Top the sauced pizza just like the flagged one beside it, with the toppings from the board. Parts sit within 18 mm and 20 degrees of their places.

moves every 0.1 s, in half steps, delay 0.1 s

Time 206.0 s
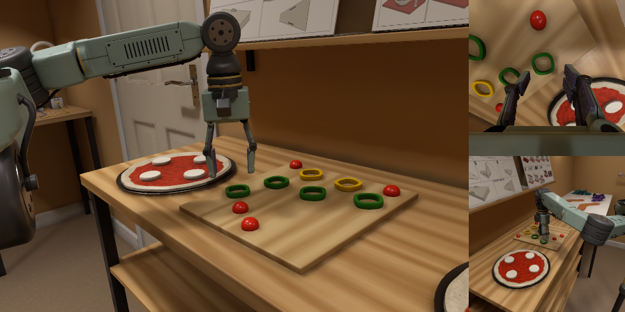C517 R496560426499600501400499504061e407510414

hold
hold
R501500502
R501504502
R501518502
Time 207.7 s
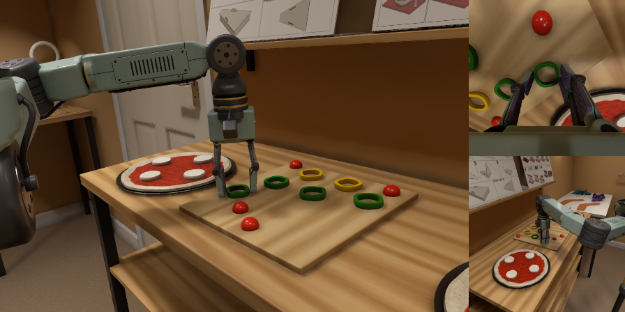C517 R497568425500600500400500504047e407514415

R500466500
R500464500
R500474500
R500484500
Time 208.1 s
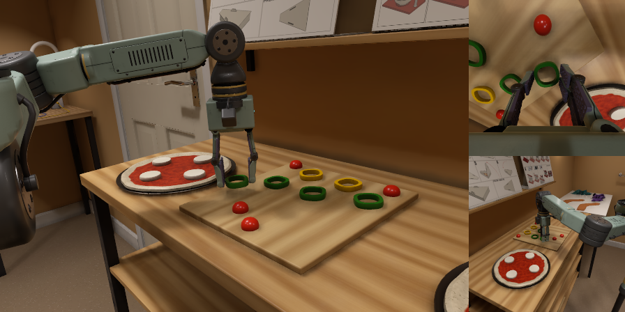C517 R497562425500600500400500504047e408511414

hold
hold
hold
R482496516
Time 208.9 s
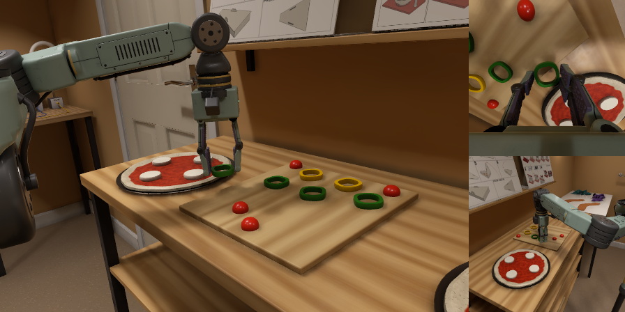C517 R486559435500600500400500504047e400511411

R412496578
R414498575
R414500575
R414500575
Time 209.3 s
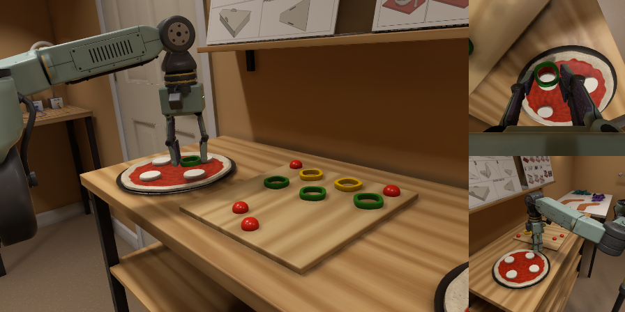C517 R468558451500600499400500504047e391513407

R416502577
R414502577
R416506575
R422520567
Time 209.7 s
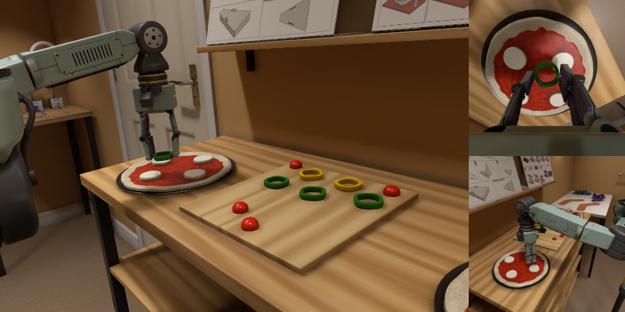C517 R451559466500600499400500504047e387515405

R437536556
R467544530
R489542512
R500532500
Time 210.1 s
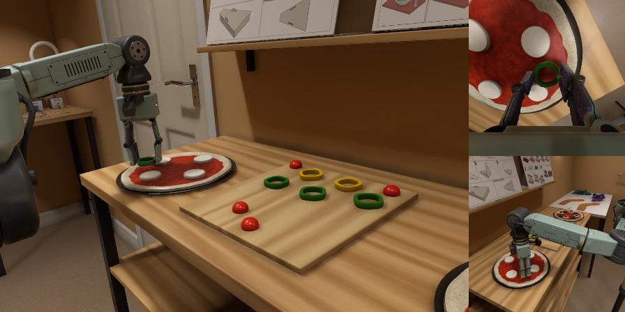C517 R442566474500600500400500504047e386519405

R502520499
R502510499
R502508499499500498510
R500504500499500498508
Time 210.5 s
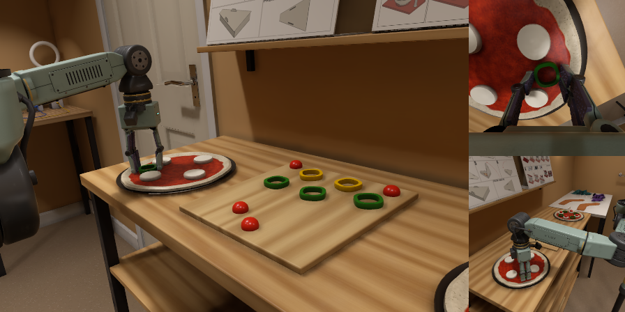C517 R442569474500600500400500504048e385520405

R500502500500500500500
hold
hold
hold
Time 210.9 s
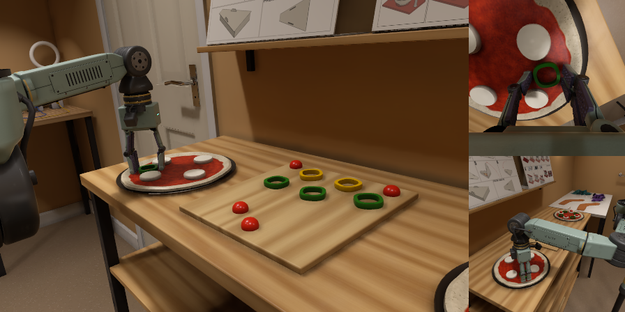C517 R442570474500600500400500504055e385520405

R502488499
R505474496
R521456487500494500500
R541446477500488500506
R568452463500482500500
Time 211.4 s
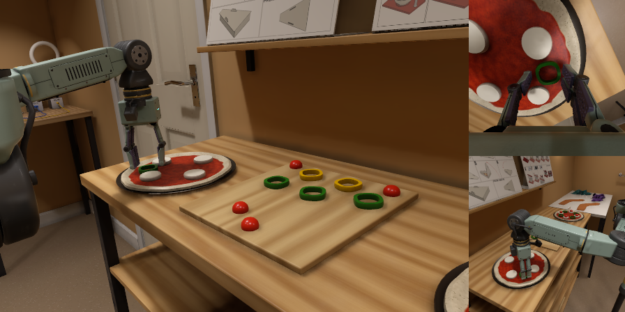C517 R445563472500600500400500502055e387516405

R586472454500478500500
R597488448500476500500
R601496445500476500500
R599500446500476500500
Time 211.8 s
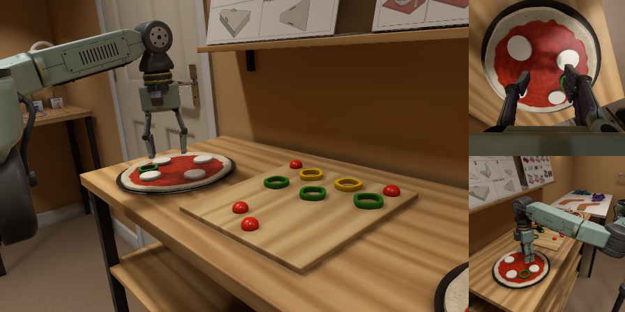C517 R462558463500600500401500486061e394513408

R597500446499476498500
R597500446499476498500
R599500446499476498500
R597502446500478500500
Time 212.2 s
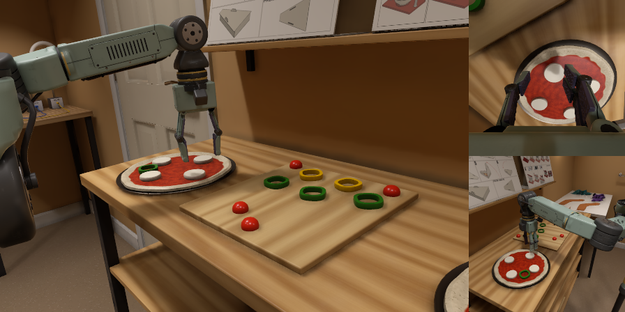C517 R483558451500600500405500469061e404511413

R597502446500478500500
R599504446499476498500
R597506446499476498500
R583508455499480498500
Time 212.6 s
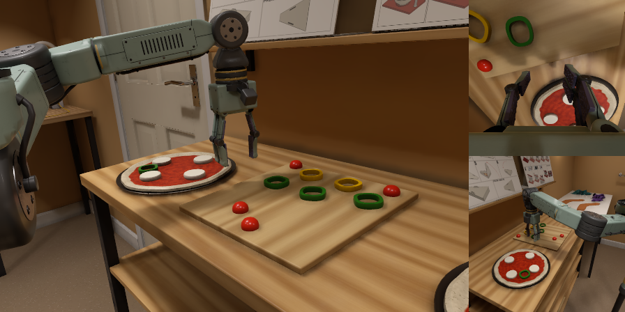C517 R503559440500600500411500454061e418509416

R568506463500484500500
R547506476500490500500
R528504483499494498500
R512502492
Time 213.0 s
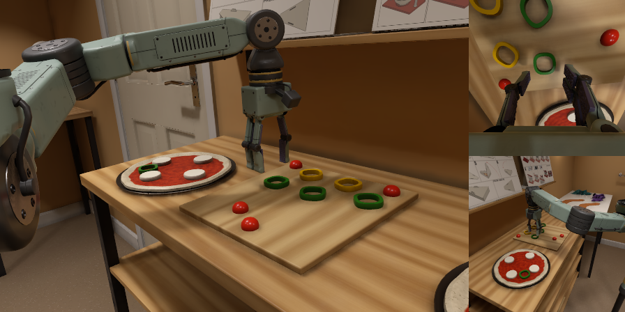C517 R515560433499600500416500446061e427508418

hold
hold
hold
R500516500
R500532500
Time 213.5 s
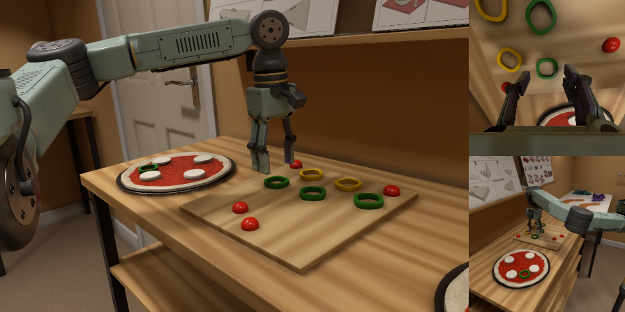C517 R517560432500600500417500445061e427509418

R501538502
R501532502
R500522500
R499514498500500500484
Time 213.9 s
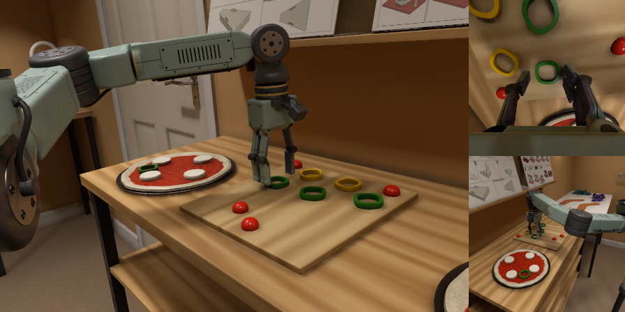C517 R517567433500600500417500445061e427512419

R500506500
R500504500
hold
hold
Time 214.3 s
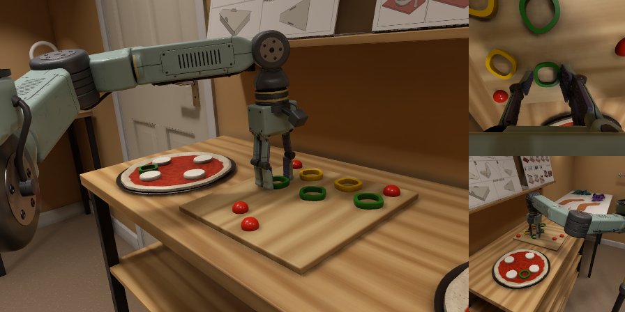C517 R517569433500600500417500445049e427512419

R500498500
R500490500500500500497
R500476500
R500466500
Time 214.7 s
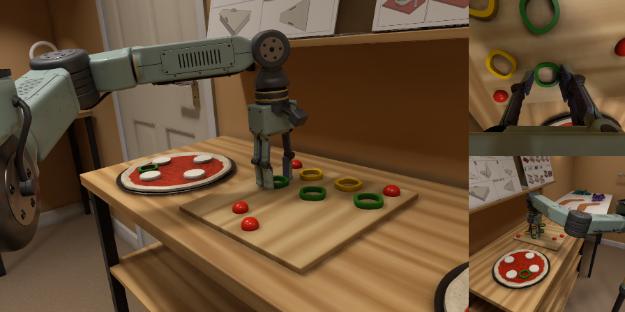C517 R517567433500600500417500445047e427511418

R500466500
R500472500
hold
R500494500
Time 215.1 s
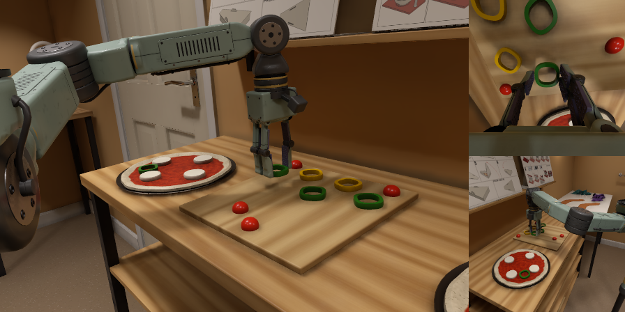C517 R517562433500600500417500445046e427509418

hold
hold
R486496517500494500500
R468492534500486500500
R446488558500476500500
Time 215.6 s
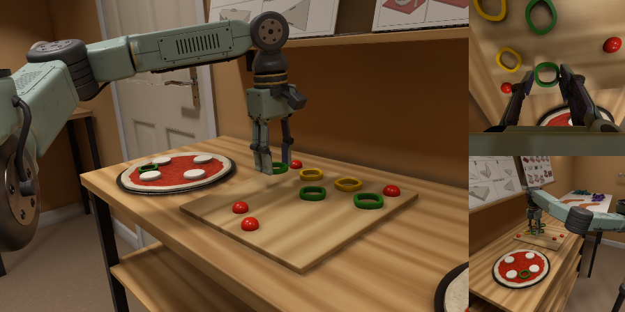C517 R515560435500600500418500442046e425508417

R433490570500470500500
R425492578500468500500
R425496578501468502500
R422498581501466502500
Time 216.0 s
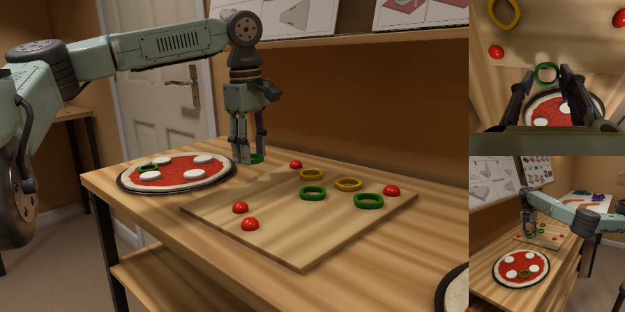C517 R501558449501600500432500427046e417508416

R424500581500468500500
R426500580500468500500
R426500580500468500500
R424500581501466502500
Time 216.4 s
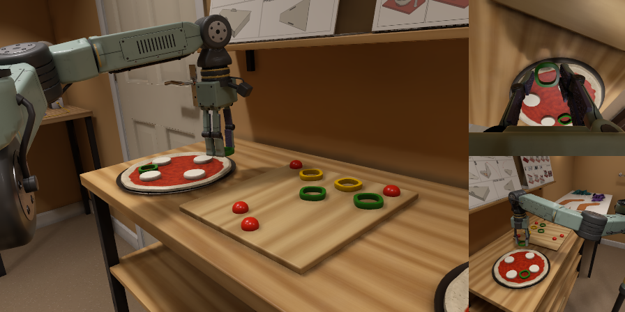C517 R488558463500600499448500415046e412508415

R423500579502468501500
R424502581502466501500
R427508578502468499500
R440526564500472500500
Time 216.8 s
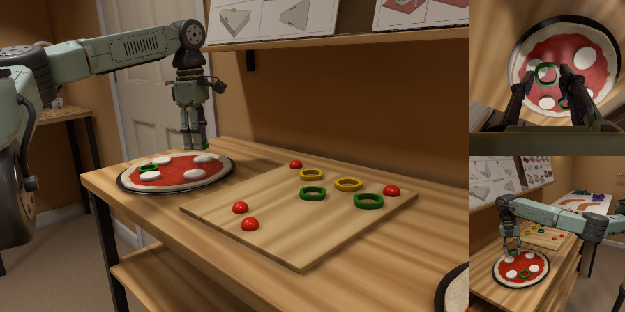C517 R470559482500600500473500404046e411510415

R455540547501478502500
R476546526502488501500
R493538511
R501528502
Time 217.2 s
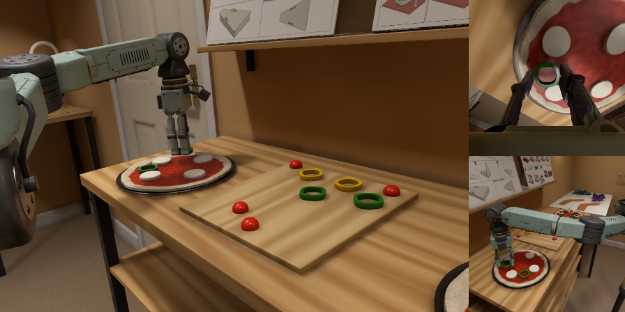C517 R462566490500600500485500401046e411514416

R502518499500500500500
R502510499
R500506500500500500508
hold
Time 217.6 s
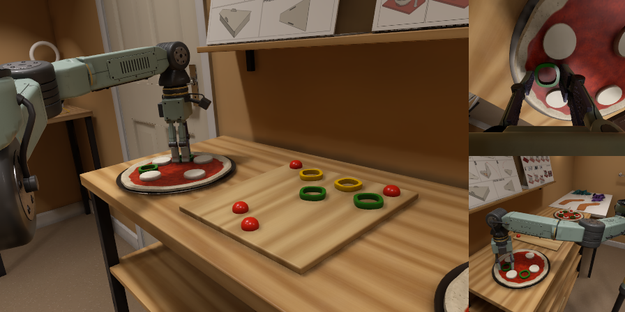C517 R462569490500600500485500401047e411515416

hold
hold
hold
hold
R501488498
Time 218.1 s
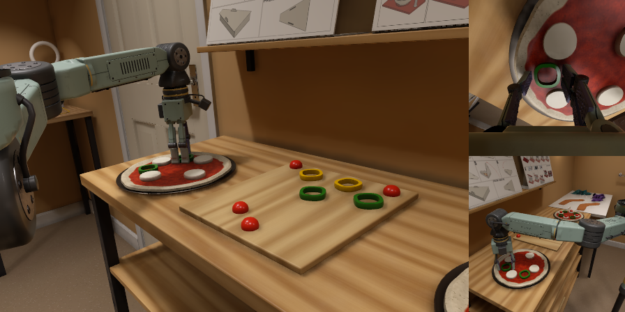C517 R462570490500600500485500401055e411515416

R505472494
R519452480
R536444460500500500506
R559454437
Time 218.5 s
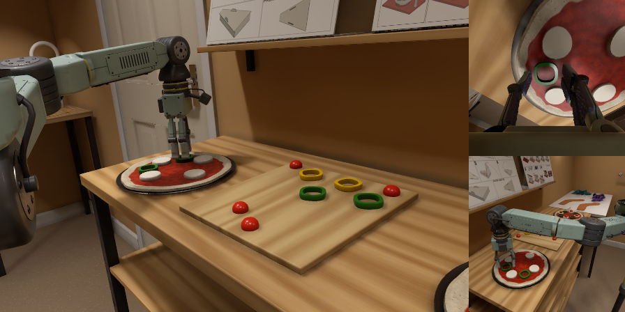C517 R464565489500600500485500401055e411513416

R569474423
R579490414
R581498414
R583500413
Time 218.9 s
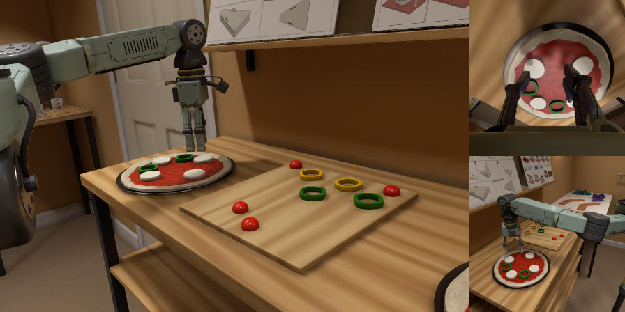C517 R479558472500600501485501401061e410507414

R582502411
R579500414
R581500414
R581500414
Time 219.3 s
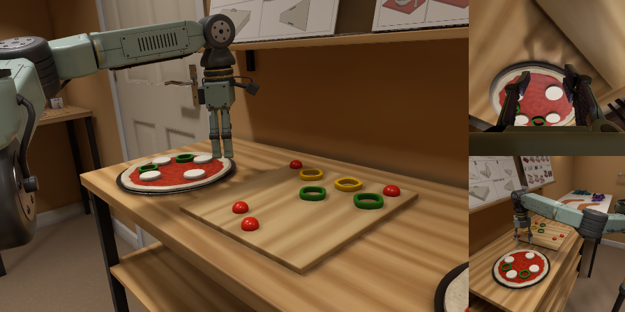C517 R495558454500600501485501401061e415505415

R580500412
R579500414
R579502414
R581504414
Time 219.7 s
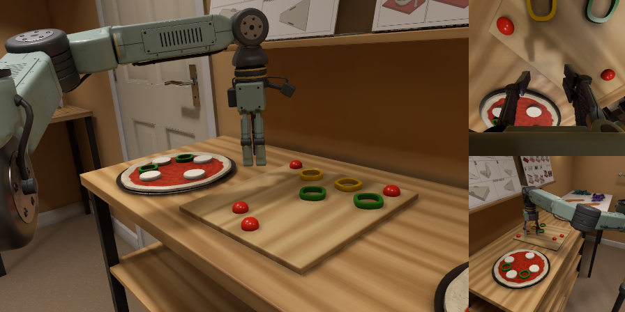C517 R509558439500600500485500401061e422504416

R578506417
R570506425
R558508435
R541506455
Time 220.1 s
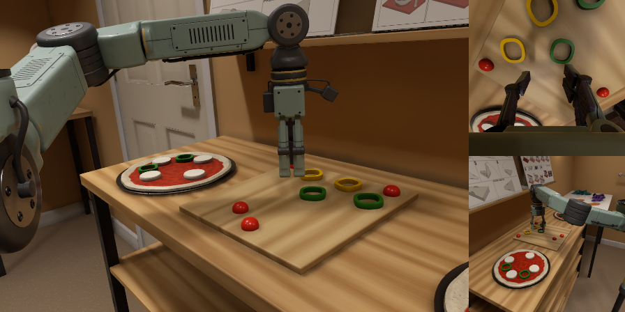C517 R527559420500600500485500401061e438502416

R526504474
R513502488
hold
hold
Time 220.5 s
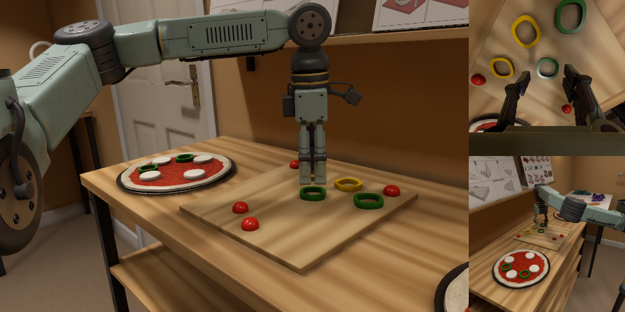C517 R532560415500600500485500401061e441502416

hold
hold
R499516502
R499532502
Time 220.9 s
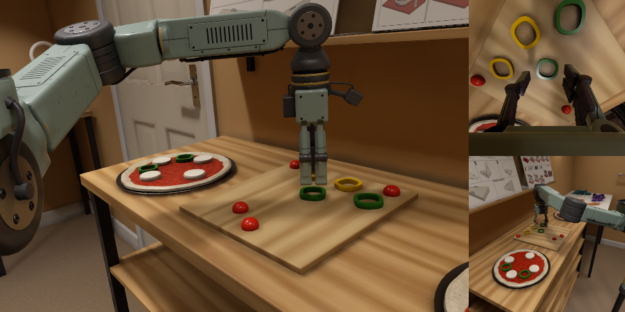C517 R532561415500600500485500401061e441503416

R498538501
R500530500
R500520500
R500514500500500500484
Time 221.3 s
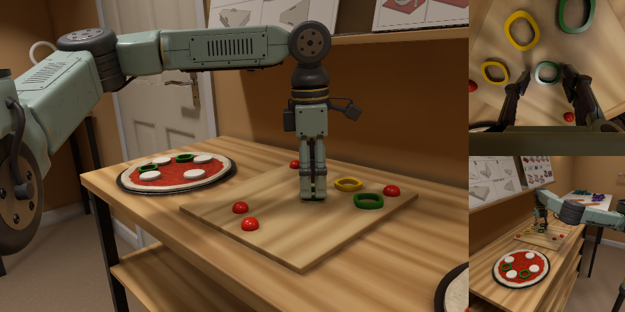C517 R531568415500600500485500401061e441506417

R500508500
R500504500
hold
hold
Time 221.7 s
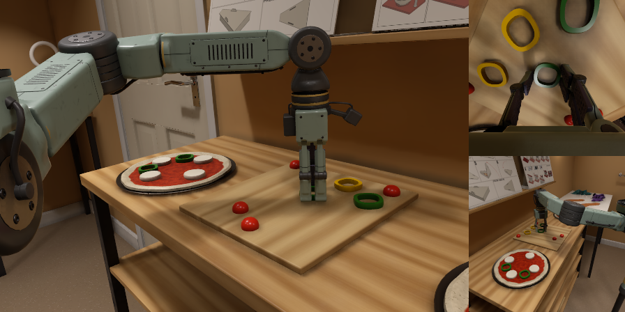C517 R531569415500600500485500401048e441506417

R500496500
R500490500
R500476500
R500466500
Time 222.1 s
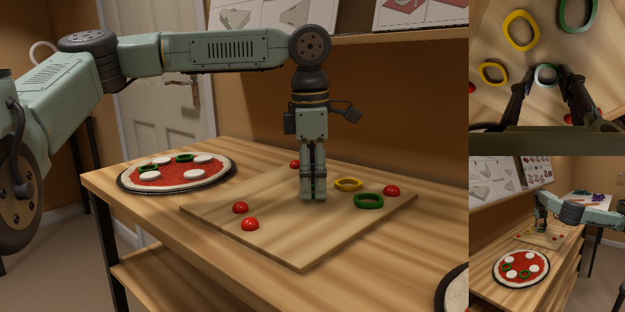C517 R531566415500600500485500401047e441505417

R500466500
R500472500
R500484500
hold
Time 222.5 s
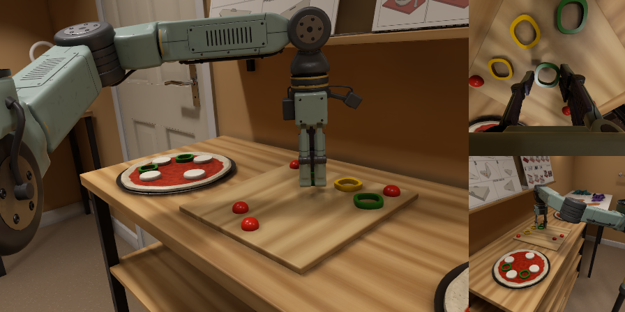C517 R531561415500600500485500401046e441502416

hold
R480498510
R455492524
R428488538
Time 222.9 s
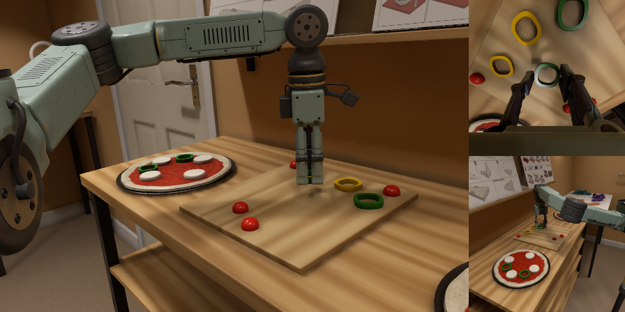C517 R529560416500600500485500401046e440502416

R410490547
R405492551
R399496553
R401498552
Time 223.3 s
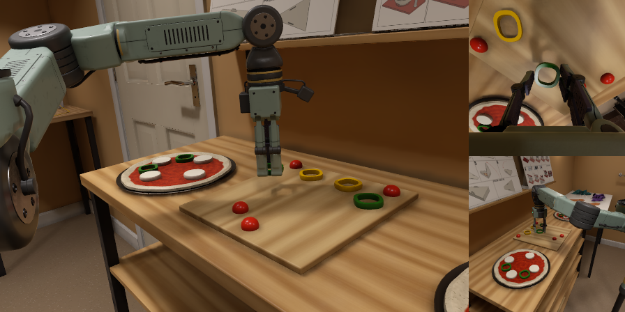C517 R508558427501600500485500401046e419502415

R399500553
R399500553
R401500552
R401500552
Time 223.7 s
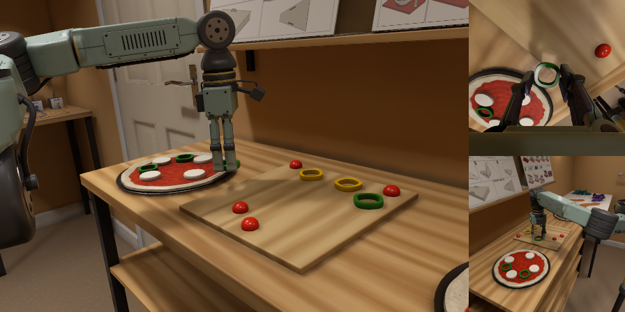C517 R488558438501600500485500401046e402504410

R399500553
R401502552
R405508551
R415524544
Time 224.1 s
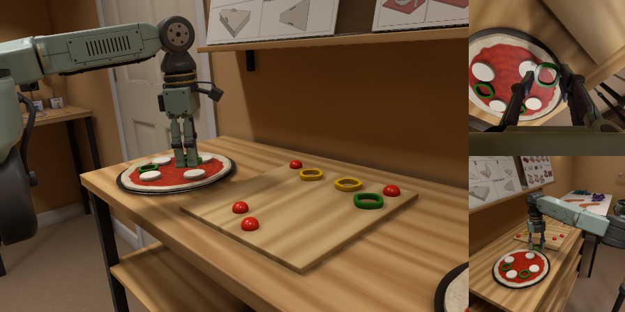C517 R467559449500600500485500401046e389507404

R435538534
R462544520
R486540508
R500530500
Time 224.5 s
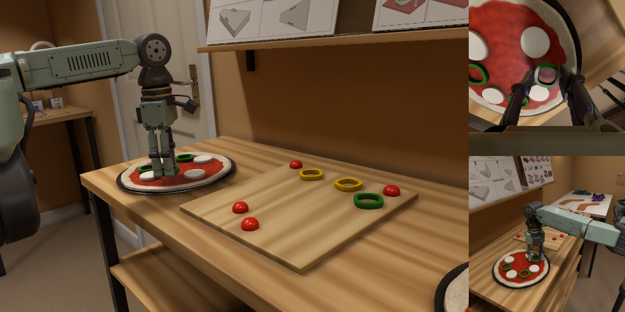C517 R458567454500600500485500401046e384512402

R502518499
R502510499
R500506500500500500508
hold
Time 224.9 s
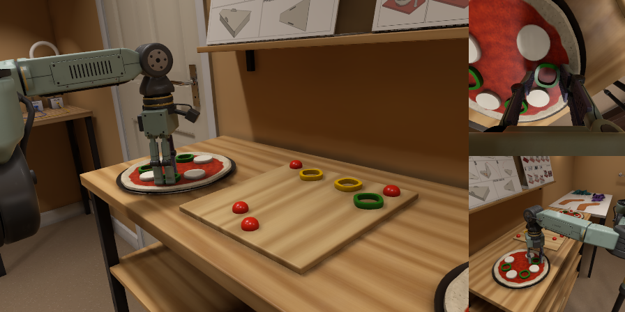C517 R458570454500600500485500401048e384513402

hold
hold
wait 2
R502488499
R505474496
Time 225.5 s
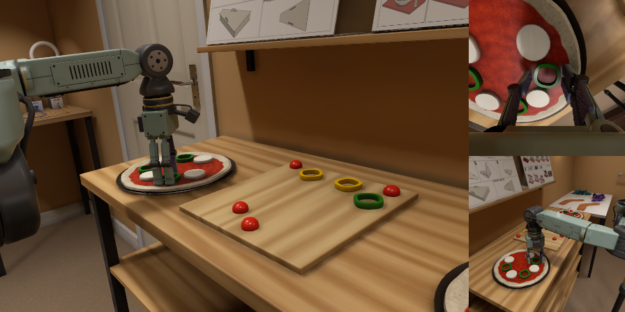C517 R458569453500600500485500401055e384513402

R522456489500502500500
R541448477500506500506
R566454464500510500500
R585472454500512500500
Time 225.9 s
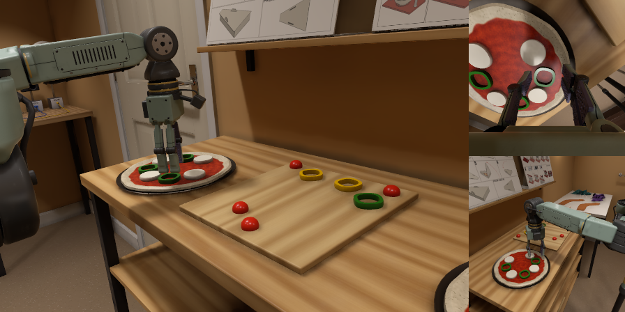C517 R466560449500600500482500402058e388508404

R599488448500512500500
R601498445500512500500
R599500446500512500500
R599500446500514500500
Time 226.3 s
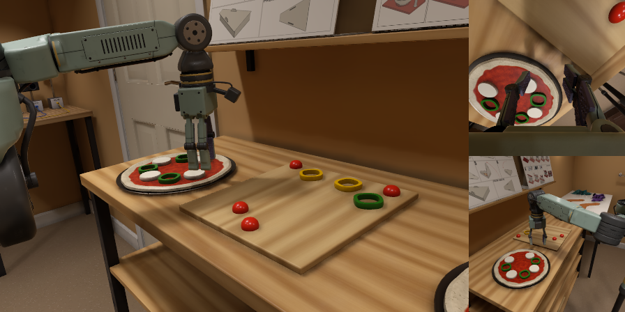C517 R486558439500600500473500404061e401505410

R601500445500514500500
R597500448499512498500
R597500448499512498500
R599500446499512498500
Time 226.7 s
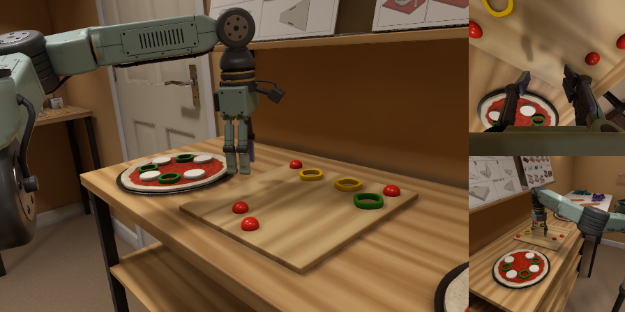C517 R506558428500600500464500407061e417504415

R597500446500512500500
R597500448500512500500
R597502448500512500500
R599502448499512498500
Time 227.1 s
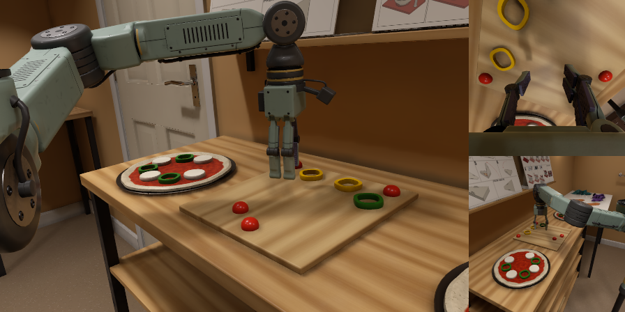C517 R524558418499600500457500410061e432503417

R599504446499514498500
R597506446499514498500
R583508457501510498500
R567506466501508498500
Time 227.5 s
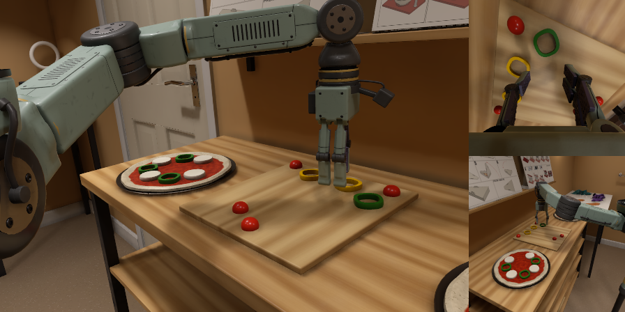C517 R546559406500600500449500414061e456504415

R547506476
R528504483500504500500
R514502492
hold
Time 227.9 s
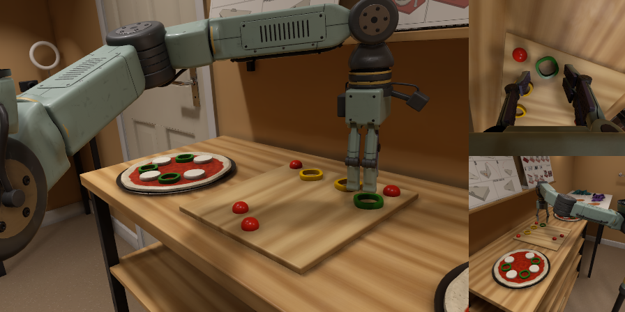C517 R553560402499600500446500416061e463504413

hold
hold
R500516500
R500532500
R501538502
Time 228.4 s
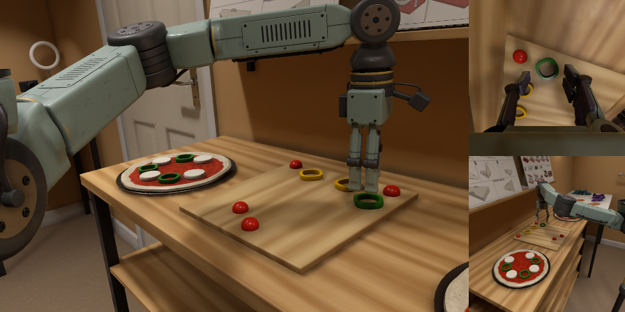C517 R553562402500600500446500416061e463506413

R498530501
R500520500
R500514500500500500484
R500508500
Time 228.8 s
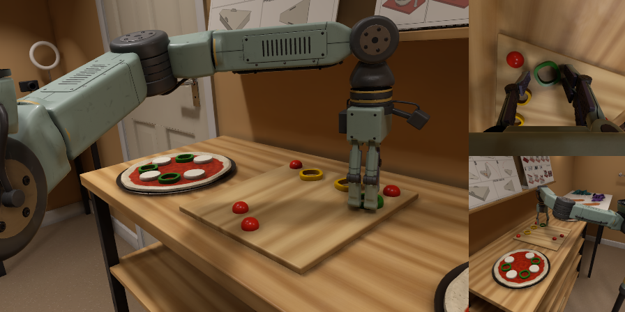C517 R553568402500600500446500416061e463508414

hold
R500502500
R500500500
R500496500
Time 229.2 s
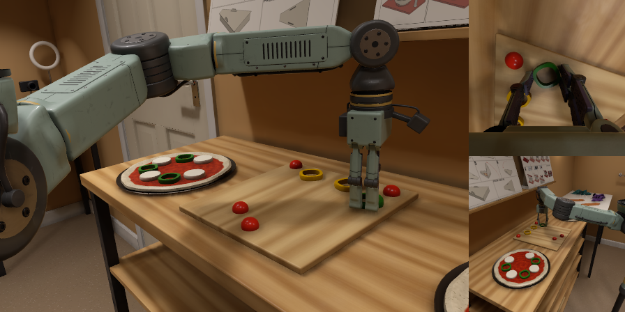C517 R553569402500600500446500416047e463508414

R500490500
R500476500
R500466500
R500464500
